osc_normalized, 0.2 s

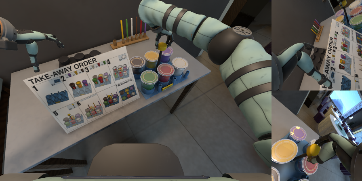R 622 -138 233, 0 0 -100, 32 -95 0, 41, tips 14 10 105, 21 63 105, 5 64 106. L 417 295 325, 0 -1 -100, -97 24 0, 81, tips 13 24 95, 18 -102 96, 3 -103 97. Base. Head 0 52. Camera 111 2 583, 55 0 -83, 0 -100 0

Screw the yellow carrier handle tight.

[0.001, -0.002, 0.000, 0.000, 0.000, 0.000, 0.33, -0.002, -0.072, 0.008, 0.008, 0.047, 0.014, 0.002, 0.051, 0.022, 0.000, 0.000, 0.000, 0.000, 0.000, 0.000, -1.00, 0.000, 0.000, 0.000, 0.000, 0.000, 0.000, 0.000, 0.000, 0.000, 0.000, 0.000, 0.000, 0.000, 0.000]
